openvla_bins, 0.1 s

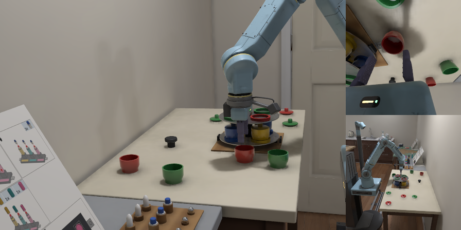R 183 59 1178, 7 97 25, -30 25 -92, 64. Base. Camera 1287, -6 -97 -24

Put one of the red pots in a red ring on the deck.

128 130 129 128 128 128 226 128 128 128
